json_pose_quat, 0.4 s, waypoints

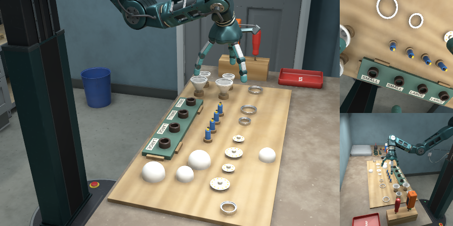R 580 -59 174, 0 -1 -100, -14 -99 1, 148, tips 0 -84 153, 73 42 153, -73 42 153. Base. Camera 772 -1207 642, -27 84 -47, 96 29 -3
{"arm": {"position": [0.580, -0.059, 0.174], "rotation": [0.004, 0.997, -0.072, 0.003], "gripper": 0.148, "thumb": [0.000, -0.084, 0.153], "index": [0.073, 0.042, 0.153], "middle": [-0.073, 0.042, 0.153]}, "base": [0.000, 0.000, 0.000]}

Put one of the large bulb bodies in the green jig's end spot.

{"arm": {"position": [0.578, -0.052, 0.173], "rotation": [0.002, 0.996, -0.093, 0.002], "thumb": [0.000, -0.082, 0.153], "index": [0.071, 0.041, 0.153], "middle": [-0.071, 0.041, 0.153]}}
